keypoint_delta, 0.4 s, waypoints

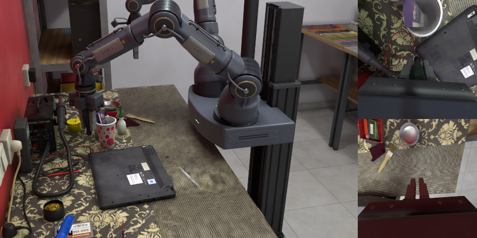R -186 514 1837, 0 100 0, -24 0 97, 8. L -306 621 1328, 0 100 -1, 90 0 -43, 26. Base. Camera 747, 0 41 91, 100 -1 0

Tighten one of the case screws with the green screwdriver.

R500500500501500495499500504 L499503498467500504537499502 B500500500
